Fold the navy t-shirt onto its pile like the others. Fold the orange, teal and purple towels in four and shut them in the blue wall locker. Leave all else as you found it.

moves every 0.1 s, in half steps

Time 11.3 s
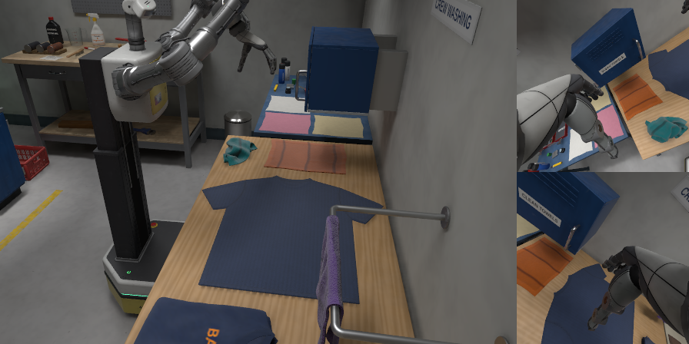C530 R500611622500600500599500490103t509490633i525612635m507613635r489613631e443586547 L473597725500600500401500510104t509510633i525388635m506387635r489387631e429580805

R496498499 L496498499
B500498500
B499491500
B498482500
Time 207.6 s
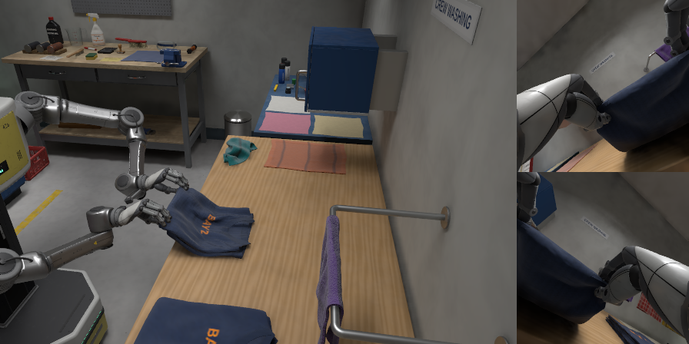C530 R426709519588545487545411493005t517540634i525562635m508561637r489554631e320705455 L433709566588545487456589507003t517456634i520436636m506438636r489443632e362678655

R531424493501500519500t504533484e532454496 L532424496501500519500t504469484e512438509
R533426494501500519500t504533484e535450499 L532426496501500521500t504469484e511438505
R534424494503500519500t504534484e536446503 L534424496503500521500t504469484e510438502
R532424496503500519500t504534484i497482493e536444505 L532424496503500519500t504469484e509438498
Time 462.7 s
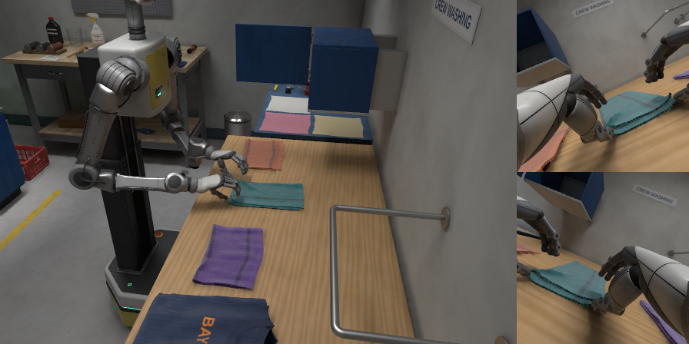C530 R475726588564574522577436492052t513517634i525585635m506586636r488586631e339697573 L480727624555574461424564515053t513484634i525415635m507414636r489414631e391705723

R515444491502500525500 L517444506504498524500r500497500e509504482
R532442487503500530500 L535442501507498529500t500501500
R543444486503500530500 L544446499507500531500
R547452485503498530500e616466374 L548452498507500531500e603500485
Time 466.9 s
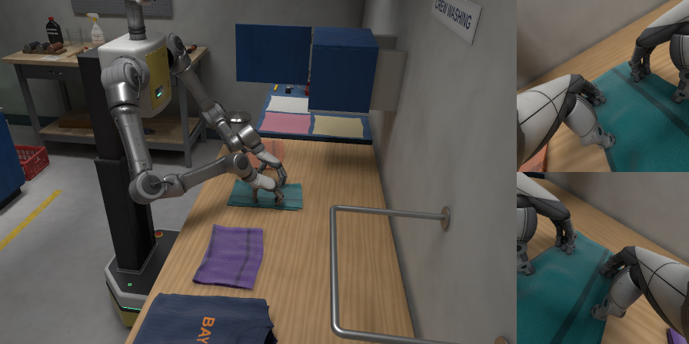C530 R512734586503598519600497495065t512508634i525588635m507590635r489590631e409686532 L516735616498598481403502523066t512493634i525412635m507409635r489410631e449695709

Ri500495500m500495500r500495500 Lt501495500i500505500m500505500r500505500
Rt501505500i500495500m500495500r500495500 Lt501494500i500505500m500505500r500505500
Rt501505500i500495500m500495500r500495500 Li500505500m500505500r500505500
Rt501505500i500495500m500495500r500495500 Lt501494500i500505500r500505500
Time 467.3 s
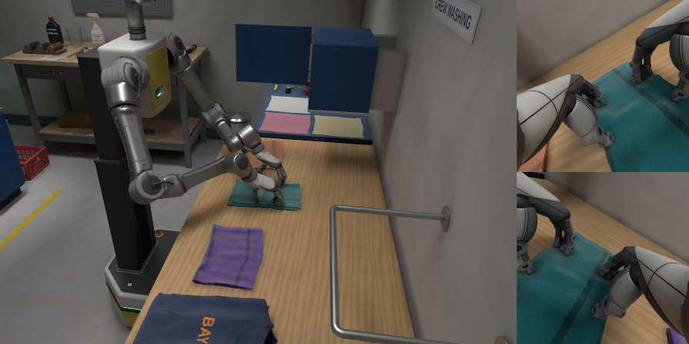C530 R512734586504598519600497495057t512510634i525582635m507585635r489585631e409686532 L516735616498598481403502523058t512490634i525418635m507414635r489415631e449695709

Rt501506500i500495500m500495500r500495500 Lt501494500i500505500m499505500r500505500
Rt501506500i500495500m499495500r500495500 Lt501494500i500505500r500505500
Rt501506500i500495500m499495500r500495500 Lt501494500i500505500m500504500r500505500
Rt501506500i500495500m499495500r500495500 Lt501494500i500505500m500504500r500505500
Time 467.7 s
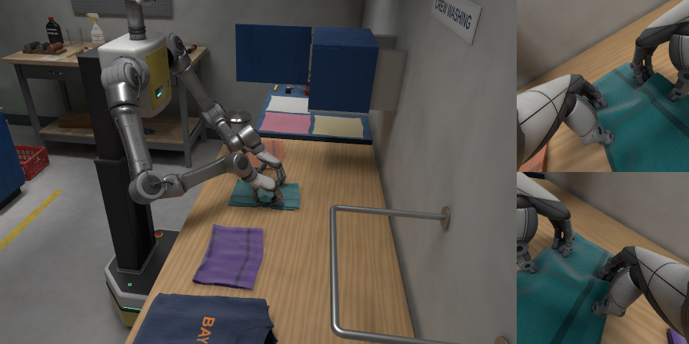C530 R512734586504598519600497495048t513514634i525576635m507580635r489580631e409686532 L516735616498598481403502523050t513486634i525424635m507418635r489420631e449695709

Rt501506500i500495500m500496500r500495500 Lt501494500i500505500m500504500r500505500
Ri500495500m500496500r500495500 Li500505500m500504501r500505500
Rt501506500i500495500m500496500r500495500 Lt501494501i500505500m500504501r500505500
Ri500495500m500496500r500495500 Li500505500m500504501r500505500
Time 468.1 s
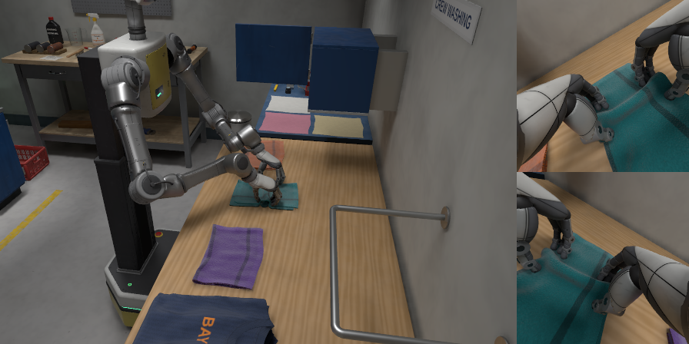C530 R512734586504598519600497495038t513518634i525570636m507576635r489575631e409686532 L516734616498598481403502523041t513483634i525429636m507422635r489425631e449695709

Rt501506501i500494500m500496501r500495500 Lt501494500i500506500m499505500r499505500
Ri500494500m500496501r500495500 Lt501493500i500506500m499505500r499505500
Rt501506500i500494500m500496500r500495500 Lt501492500i500506500m499505500r500505500
Rt501508500i500494500m500495500r500494500 L499506504t501493500i500506500m500505500r500505500
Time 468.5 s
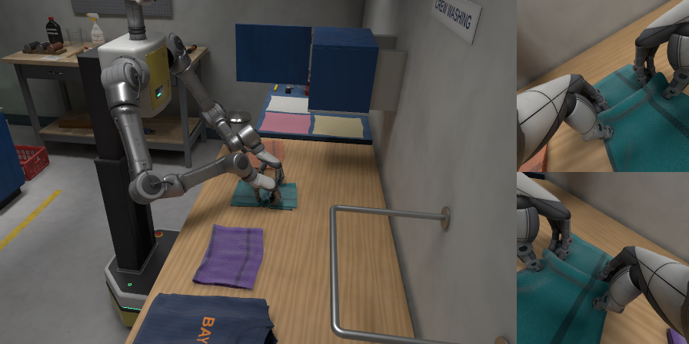C530 R512734586504598519600497495029t514522635i525563636m507571635r489570632e409686532 L516734616498598481403502523030t514478635i525436636m506428635r489430631e449695709

R498504500500502502500t501509500i500494500m499495500r500494500 Lt501493500i500507500m500505500r500505500
Ri500493499m499495500r500494500 Lt501492499i500507499m500505500r500506500
Rt501508499i500493499m500495500r500494499 Lt501492499i499508499m500505500r500506500
R498506501500500500500t502509499i500493499m500495500r500493499 Lt501492500i499507499m500505500r500506500
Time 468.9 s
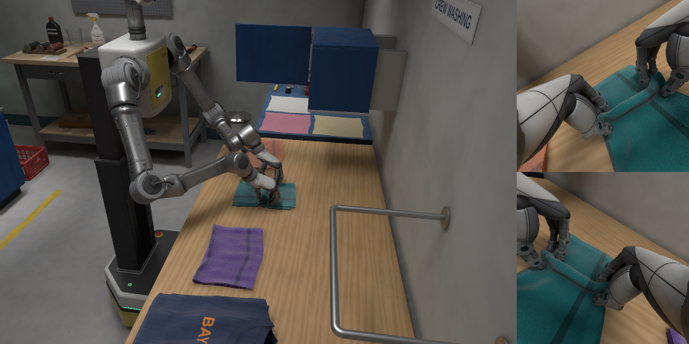C530 R512734586503598519600498494016t515528635i526556636m507565635r489564632e409686532 L516734616498598481403502523019t515473634i525442636m507434635r489435632e449695709

Rm500495500r500494499 Lt501493500i499507499m500505500r500506499
Rt501503499i499495499m500495500r500494500 Lt500498499i500506498m500505500r500507499
Rm500495500r500494500 Lm500505500r500507499
Rm500494500r500494500 Li499502499m500506499
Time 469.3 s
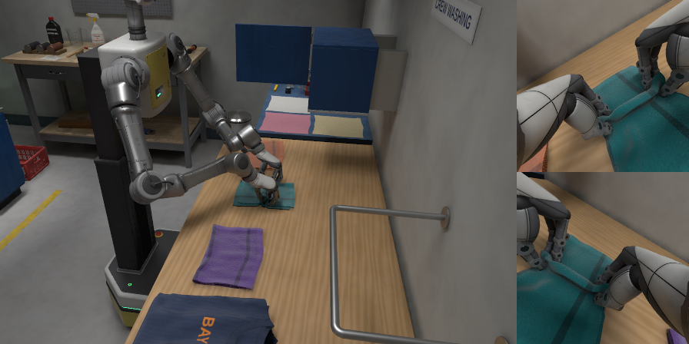C530 R512734586503598519600497495013t515528635i525553635m507561636r489559632e409686532 L517734616498598481403502523014t514474634i525449635m507439635r489441632e449695709

Rm499494499r500493499 Lm500505500r500506500
Rt501510499i499496499m499498499r500493499 Lm500505500r500506500
Rt503523494i497489495m499495497 Lt501496500m499505500r500506499
Rt504535488i495483492m499492496 Lm499506500
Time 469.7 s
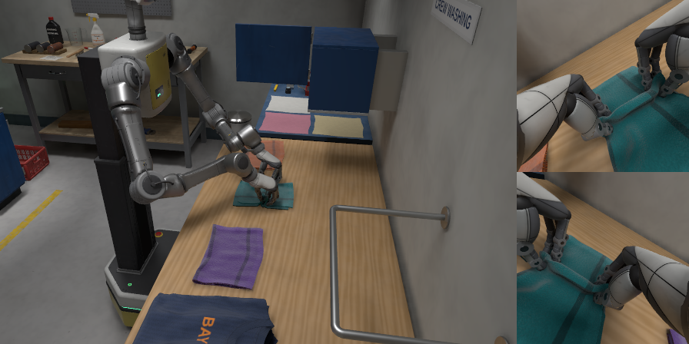C530 R512734586503598519600497495008t515531635i526552635m506559635r489555633e409686532 L517734616498598481403502523013t514475635i524449634m507442636r489445632e449695709

R496506499t505538485i494481491m500490495r500493497 Lm500507499r500502499
Rt504536485 Lt502487498i500503499m500503498r500502499
Rt504536485m500490495 Lt503474494i498509496m499506496r500504498
Rt504537485m499490496 Lt505462487i496515492m499510494r500505498
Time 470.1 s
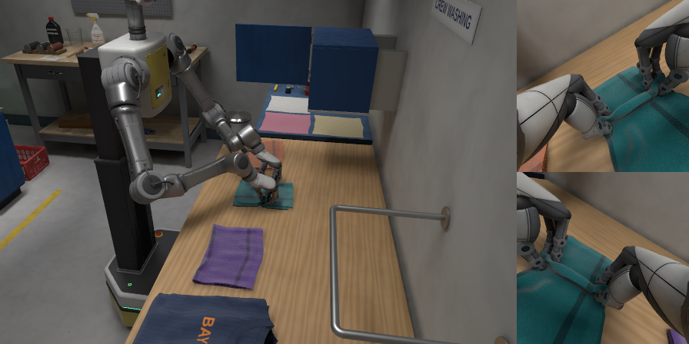C530 R512734586503598519600498495005t516533634i525552635m507556634r489553632e409686532 L516734616498598481403502523009t515473635i524451634m506445635r489446632e449695709

Rt504537485r500494497 Lt505460485i495517491m499511494
Rt505537484 Lt505461485
Rt505537485m499490496 Lt504463485
Rt505537485 Lt505462485m499511495
Rt505538484 Lt505462485
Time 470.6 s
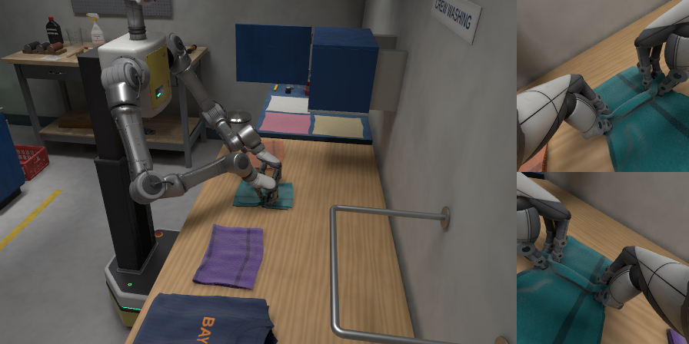C530 R512734586503598519600497495005t516533634i525552635m507556635r489552631e409686532 L516734616498598481403502523006t515470634i524450634m507445635r489446632e449695708

Rt505538484 Lt505462485
R496506499t505538484 Lt505462485m497511495r500505498
Rt505538484 Lt505462485
Rt505538484 Lt505462485
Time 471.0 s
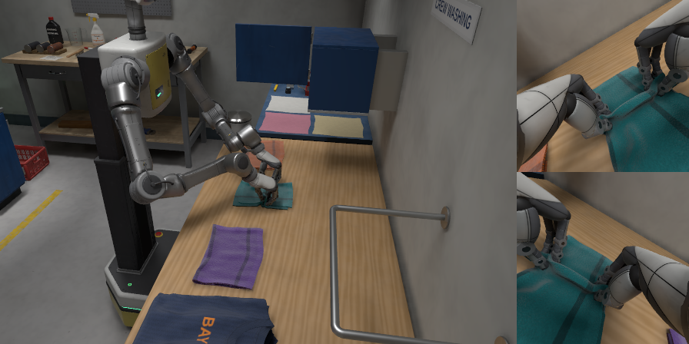C530 R512734586504598519600497495005t516533634i525552635m507556635r489551631e409686532 L516734616498598481403502523006t515470634i524450634m506446635r489447631e449695708

Rt505538484 Lt505462485r500505498
Rt505538484m498490495 Lt505462485
Rt505538484 Lt505462485
Rt505538484 Lt505462485
Rt505538484 Lt505462485
Rt505538484 Lt505462485
Rt505538484 Lt505462485
Rt505538484 Lt505462485
Rt505538484 Lt505462485
Rt505538484 Lt505462485
Rt505538484 Lt505462485
Rt505538484 Lt505462485
Rt505538484 Lt505462485
Rt505538484 Lt505462485
Rt505538484 Lt505462485
Rt505538484 Lt505462485
Rt505538484 Lt505462485
Rt505538484 Lt505462485
Rt505538484 Lt505462485
Rt505538484 Lt505462485
Rt505538484 Lt505462485
Rt505538484 Lt505462485
Rt505538484 Lt505462485
Rt505538484 Lt505462485
Rt505538484 Lt505462485
R497504497t505538484 L499506506t505462485
R497502497t505538484 L499504506t505462485
R496500499t505538484 L499500506t505462485
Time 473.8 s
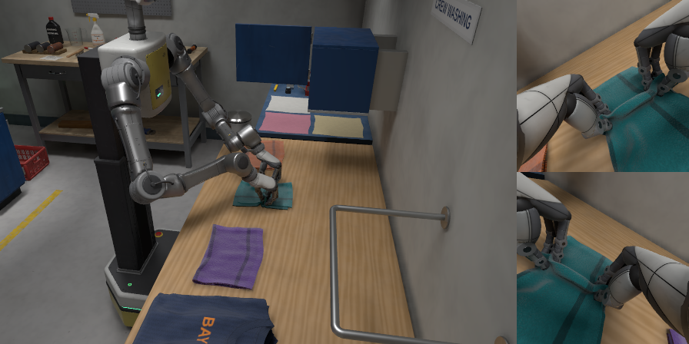C530 R512734587503598519600498495005t516533634i525552635m506556635r489550631e409686532 L516734616498598481403502523006t515470634i524449635m505446635r488448631e449695708

R496496499t505538484 L499498506t505462485
R496492499t505538485 L499494506t505462485m500511494
R498488500t505537485 L499488504t505462485
R498488500t505537484 L499486504t505462485
